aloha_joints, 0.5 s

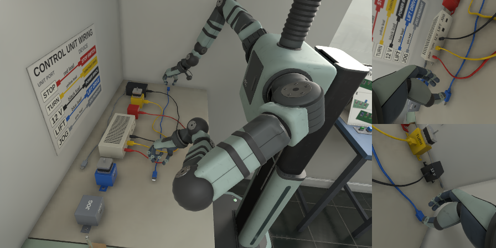R joints 136 59 -22 108 -14 24 -75, 418 -496 55, 7 -26 -96, 100 4 6, 25, tips 13 20 105, 20 58 105, 5 58 105, -8 34 56. L joints 62 36 63 129 -48 93 -135, 394 100 56, 14 23 -96, -97 23 -9, 25, tips 13 -20 104, 20 -58 105, 5 -58 105, -8 -34 55. Torso joints 776. Base. Camera 338 645 660, -3 -79 -61, -99 -5 11
[1.085, 0.625, 1.095, 2.246, -0.833, 1.615, -2.348, 0.31, 0.013, -0.020, 0.104, 0.020, -0.058, 0.105, 0.005, -0.058, 0.105, -0.008, -0.034, 0.055, 2.375, 1.036, -0.381, 1.882, -0.241, 0.425, -1.305, 0.31, 0.013, 0.020, 0.105, 0.020, 0.058, 0.105, 0.005, 0.058, 0.105, -0.008, 0.034, 0.056, 0.776, 0.000, 0.000, 0.000]

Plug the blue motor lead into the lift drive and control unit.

[1.028, 0.646, 1.154, 2.251, -0.940, 1.675, -2.384, 0.32, 0.013, -0.020, 0.104, 0.020, -0.058, 0.105, 0.005, -0.058, 0.106, -0.008, -0.034, 0.055, 2.388, 1.043, -0.350, 1.857, -0.118, 0.398, -1.107, 0.31, 0.012, 0.020, 0.104, 0.020, 0.058, 0.105, 0.005, 0.058, 0.105, -0.008, 0.034, 0.056, 0.777, 0.000, 0.000, 0.000]
